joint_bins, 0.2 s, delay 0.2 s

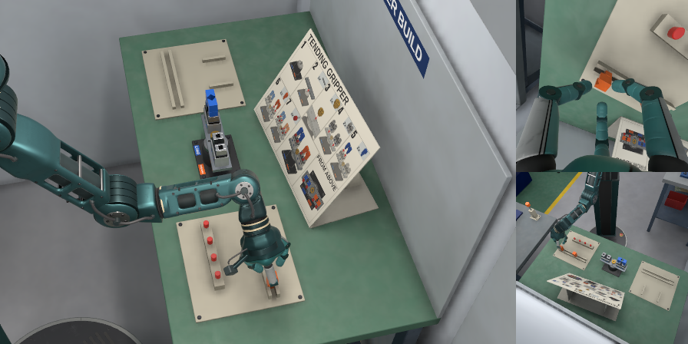R joints 30 27 71 -42 -85 -92, 474 -320 92, 16 -13 -98, 44 90 -5, 37, tips 0 -27 152, 23 13 153, -23 13 152. Torso joints 820. Base. Camera -92 -925 1548, 39 46 -80, 78 -63 2

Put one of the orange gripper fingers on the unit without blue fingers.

129 142 92 128 140 137 64 128 128 128 128 128 128 128 128 128 128 128 128 128
